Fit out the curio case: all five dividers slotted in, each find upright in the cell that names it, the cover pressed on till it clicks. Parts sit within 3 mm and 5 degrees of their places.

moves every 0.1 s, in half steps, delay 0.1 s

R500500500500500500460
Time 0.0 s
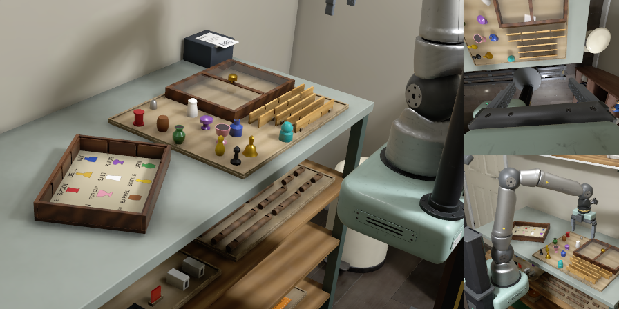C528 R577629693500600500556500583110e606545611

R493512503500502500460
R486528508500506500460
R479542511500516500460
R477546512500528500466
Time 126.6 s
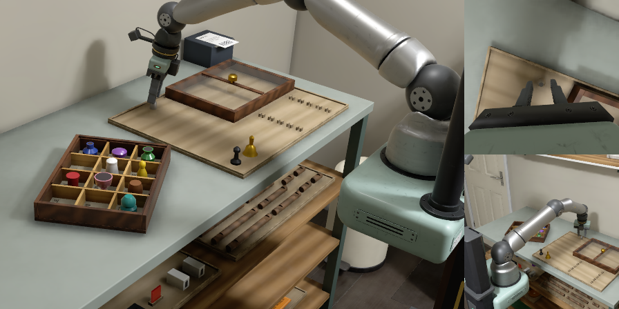C528 R462701693482598503516500599036e546607653

R500514500
R500504500
hold
hold
R500500500501500498464
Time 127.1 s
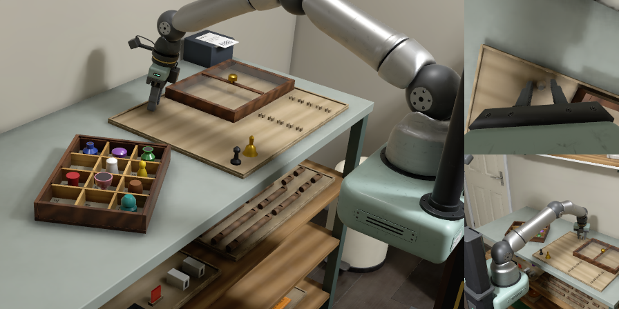C528 R462705693482598503516500599036e546609653

hold
hold
hold
R500496500
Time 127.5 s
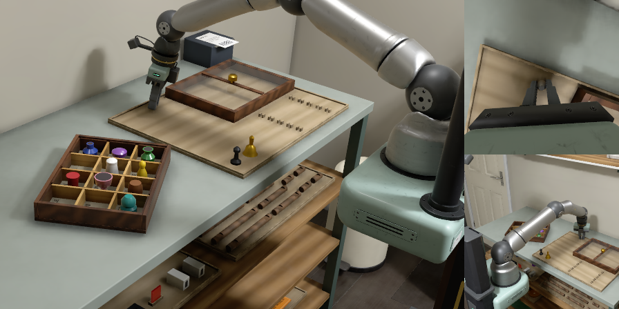C528 R462705693483598503516500599018e545609653

R500478500
R499456495
R494436475
R488430453
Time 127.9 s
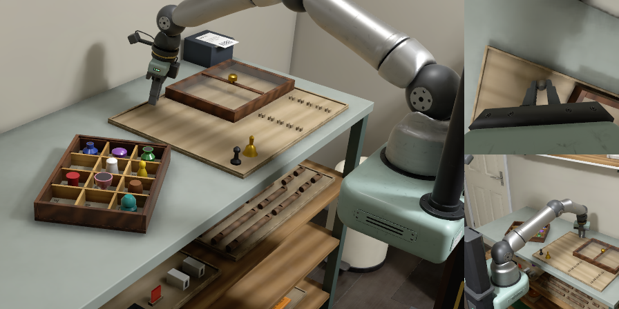C528 R462700692483598503516500599018e546606652

R482444429500498500500
R476468411
R473486402500498500500
R472494399
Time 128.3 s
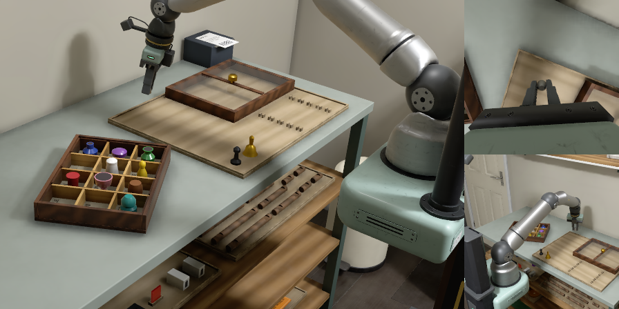C528 R458688678482598503515499599018e546595644

R473500397498498499500
R475500398498496499500
R474500400e484490457
R473500397500498500500e482494456
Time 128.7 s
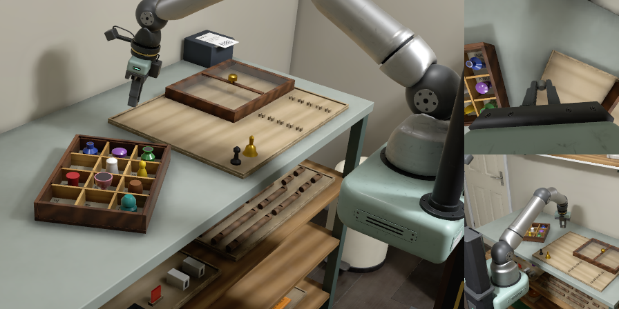C528 R452687655483598503513500599018e542591634

R473500397
R473500397500498500500
R474500400
R474500400500498500500
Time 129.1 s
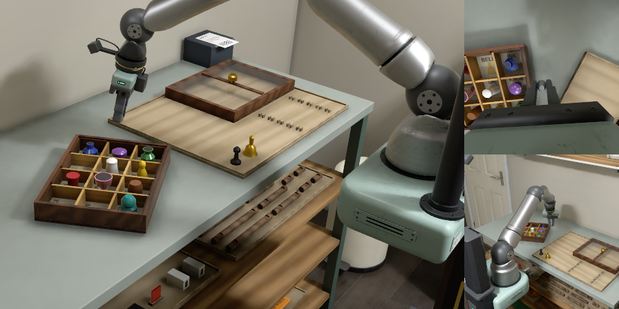C528 R446687632483598502512500599018e537590623

R475500398500496500500
R472500399
R472500399499498502500
R475500398
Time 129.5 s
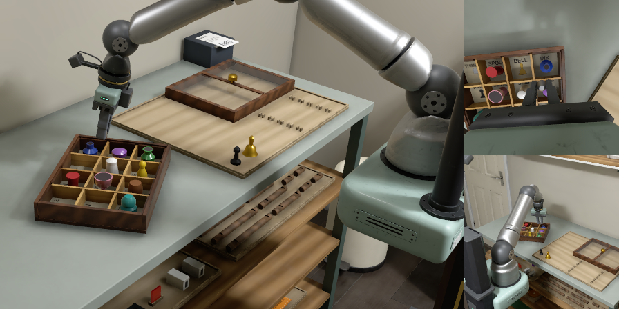C528 R441687613483598502510500599018e532592611

R475500398500498500500
R472500399
R474502400500498500500
R474504403
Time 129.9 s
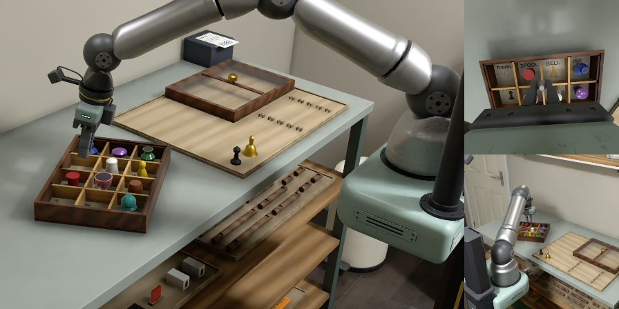C528 R434687587483598502509500600018e528597598

R477508414499498502500
R481514430
R487516455
R494518475
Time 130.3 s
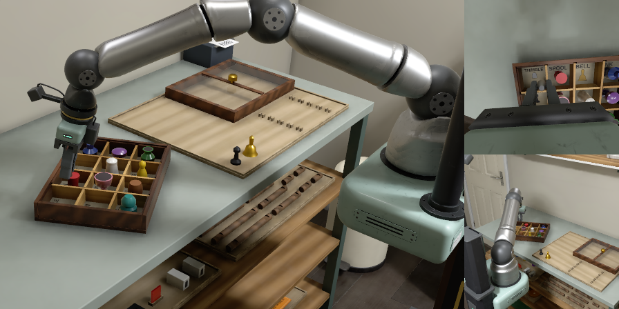C528 R429689568482598501508500600018e524606587

R498510492
hold
hold
R499520497
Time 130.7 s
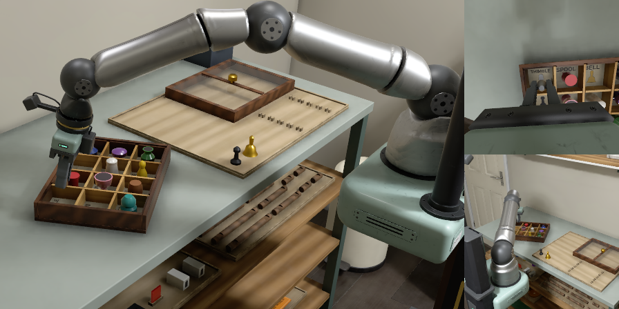C528 R428691565482598501508500600018e523608585

R499540495
R499552497
R500550500
R500540500
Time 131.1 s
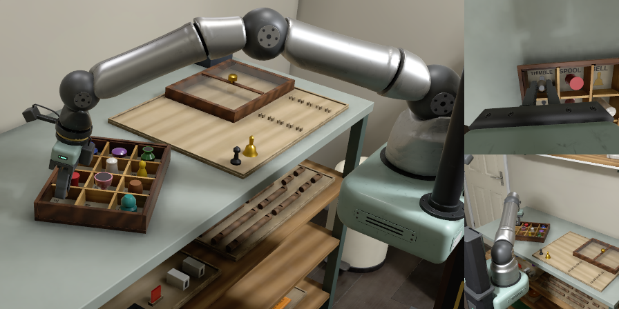C528 R428699564482598501508500600018e522613584

R500526500
R500510500
hold
hold
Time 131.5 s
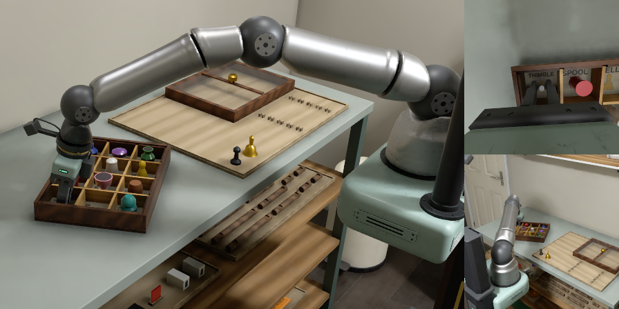C528 R428704564482598501508500600018e521616584

R500502500501500498510
R500502500501500498508
hold
hold
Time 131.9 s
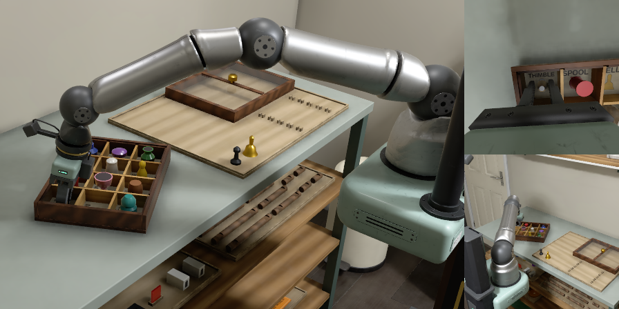C528 R428705564482598502508500600026e521617584

R500490500
R500470500
R508446507
R523428516
